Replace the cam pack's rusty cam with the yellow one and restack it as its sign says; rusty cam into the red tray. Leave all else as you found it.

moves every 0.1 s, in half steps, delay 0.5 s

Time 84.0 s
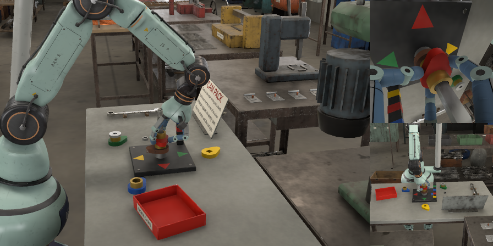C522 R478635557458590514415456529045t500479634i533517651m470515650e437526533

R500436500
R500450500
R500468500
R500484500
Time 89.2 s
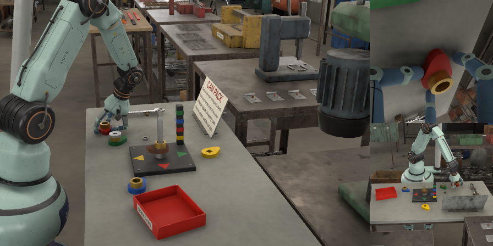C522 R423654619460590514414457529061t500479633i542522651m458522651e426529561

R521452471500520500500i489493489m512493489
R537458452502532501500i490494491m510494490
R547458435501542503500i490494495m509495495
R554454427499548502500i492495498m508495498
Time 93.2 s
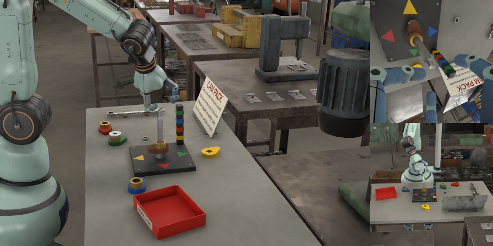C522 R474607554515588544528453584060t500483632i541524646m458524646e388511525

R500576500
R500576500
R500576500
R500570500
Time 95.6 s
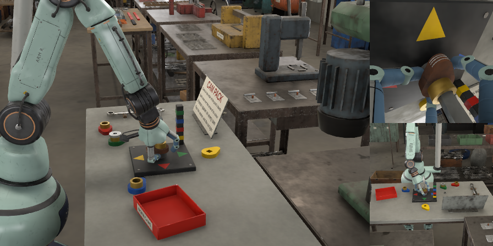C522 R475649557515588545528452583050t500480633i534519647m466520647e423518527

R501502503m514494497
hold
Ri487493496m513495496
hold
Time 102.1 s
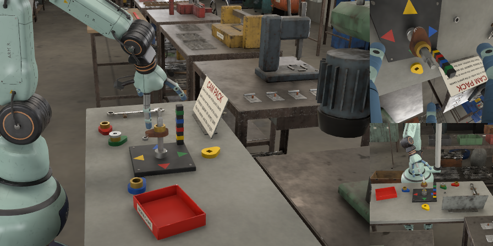C522 R474607554515588545528453584142t500417647i571541647m429541647e389511525

R509498517456502512500t500505500i489494500m510494500
R505500507475502507500t500505500i489494500m511494500
R501500503489500503500t500507500i490494500m510494500
R500500500t500508500i490494500m510494500
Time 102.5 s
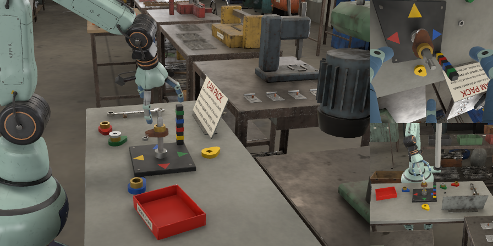C522 R474607555510594532530466589124t500431647i561535647m439535647e391511523

Rt500508500i490494500m510494500
Rt500508500i496498500m504498500
Rt500509500i496498500m505498500
Rt500509500m504498500
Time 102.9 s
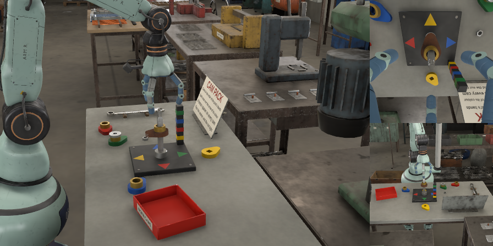C522 R476606558500600501532499595102t500437647i549528647m450528647e402512524

Rt500500499m502499500
Rt500510498i485491496m515491496
Rt500505500i499499500m501499500
hold
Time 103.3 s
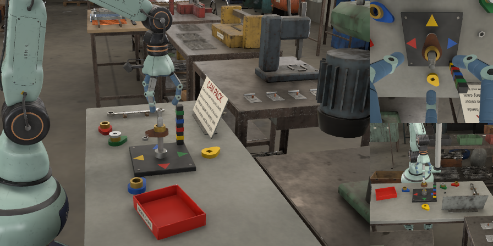C522 R476606558500600500531500595079t500447647i538522647m461522647e402512524

R500504500
R500514500
R498530499
R498550499
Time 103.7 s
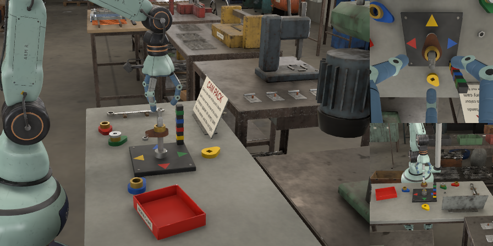C522 R476606558500600500531500595068t500454646i534520646m466520646e402512524

R500562500
R502566501
R499562502
R497552501
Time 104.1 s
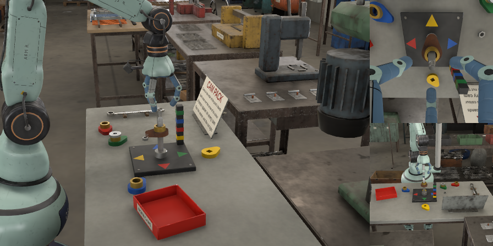C522 R476608558500600500531500595065t500459647i535520647m465520647e403512524

R500538500
R500526500
R500516500
R500508500
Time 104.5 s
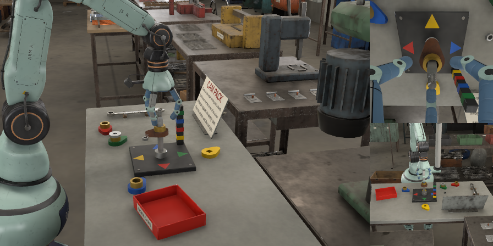C522 R476620558500600500531500595066t500459647i535520647m465520647e408513527

hold
hold
Rt500505500i496498500m504498500
hold
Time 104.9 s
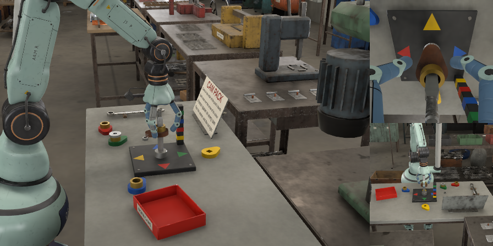C522 R475629558500600500531500595066t500459647i535520647m465520647e412515529

Rt500505500i496498500m505498500
Rt500505500i496498500m505497500
Rt500505500i496498500m505497500
Rt500505500i496497500m504497500
Rt500505500i496497500m501500500
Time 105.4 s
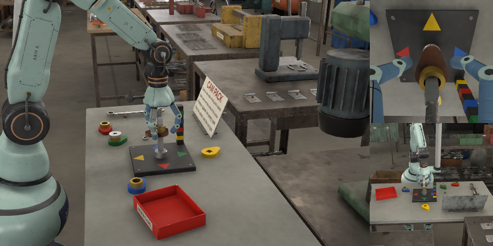C522 R475630558500600500531500595065t500459647i535520647m465520647e413515529

Rt500505499i494497499m507496498
Rt500518493i477487490m524486489
Rt500530485i464479477m537478476
Rt500534481i459476471m542476470
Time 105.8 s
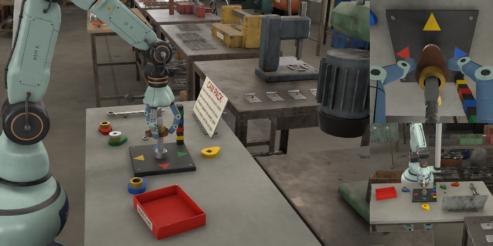C522 R475630558500600500531500595052t500466647i530517647m471517647e413515529

R500494500t500533482m541477471
R500488500m540477472
R499480502
R499476502
R500474500
R500476500
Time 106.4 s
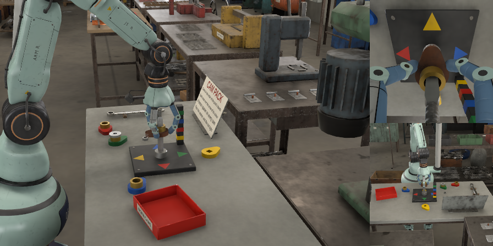C522 R475630558500600500531500595045t500471646i527516646m473515646e413515529

R500468500
R500468500
R500472500
R500476500
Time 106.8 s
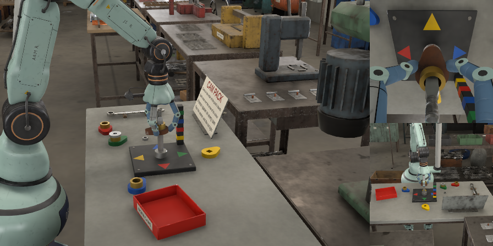C522 R475628558500600500531500595045t500471646i527516646m473515646e412514528

R500478500
R500476500
R500476500
R500476500
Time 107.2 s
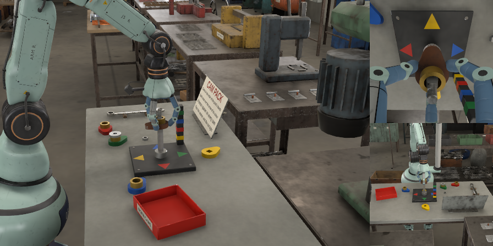C522 R475623558500600500531500595045t500471646i527516646m473515646e409514527

R500476500
R500476500
R500478500
R500476500
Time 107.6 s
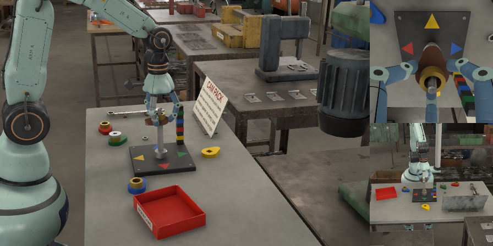C522 R475620558500600500531500595045t500471646i527516646m473515646e407513527

R497476501
R499476502
R500466500
R500456500m541478472
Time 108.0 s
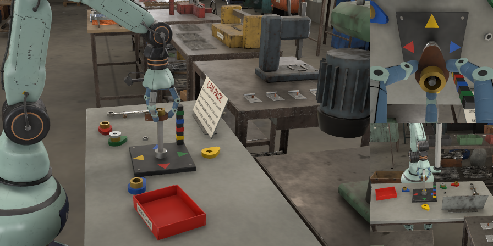C522 R475616558500600500531500595045t500471646i527516646m473515646e406513526

R498454499
R498460499
R500478500
R500498500
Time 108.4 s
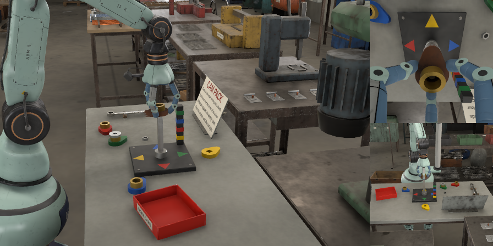C522 R475612558500600500531500595045t500470646i527516646m473515646e404513525

R500504500
hold
hold
hold
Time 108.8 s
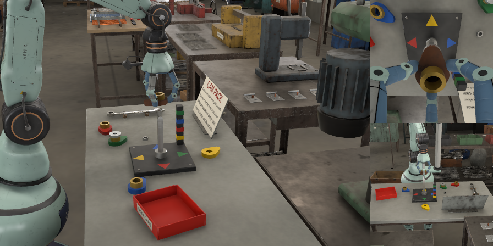C522 R475604558500600500531500595045t500471646i527516646m474516646e401512524

R501494491500506500500t500529485i462477474m538479475
R501490478500516500500t500524489i468481481m532482482
R503490455500530500500t500520492i472483485m528484486
R504494438500542500500t500518493i475485487m525486488
R505508420500552500500t500516494i477486489m523488490
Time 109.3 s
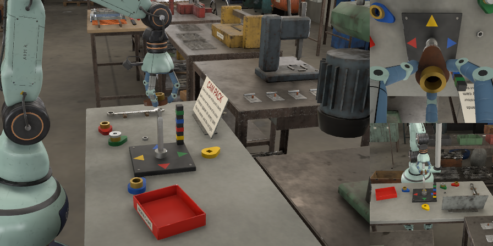C522 R475604558500600500531500595045t500471646i527516646m474516646e401512524

R507526412500558500500t500515494i479488490m521489491
R507538407499562502500t500514495i480488491m520490492
R506544409499562502500i481489491m519490492
R505546408498562499500t500513496i481490492m518490493
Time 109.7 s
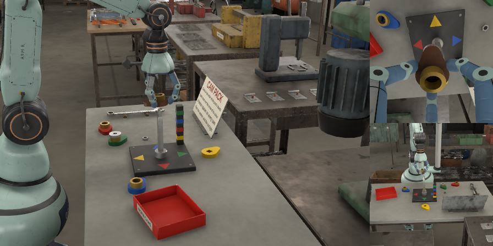C522 R476603551500600500546500589046t500470646i528516646m474516646e399512523

R505546408498562499500m517490493
R506544409498560499500i482490493
R506546409497562501500
R506546409499562502500t500513496i482491493m517491494
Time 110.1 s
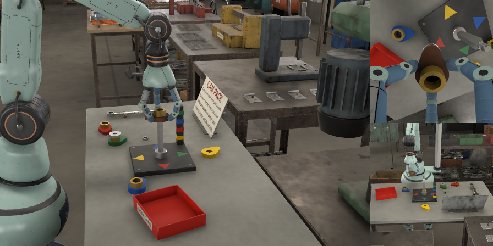C522 R477609532499600501579500561047t500470646i528516646m474516646e398512524

R506546409500560500500
R506546409498560499500m516492494
R505544411498560499500
R505540420498554499500
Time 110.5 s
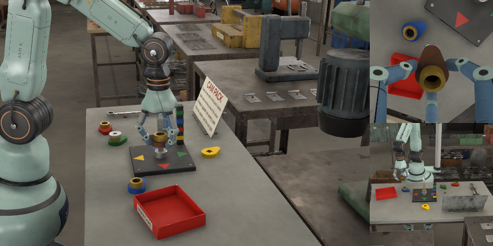C522 R479620512500600501598500519047t500469646i528516646m473516646e404512525

R505534431498546499500
R504522454498532499500
R502512473497518501500
R500504488499508502500
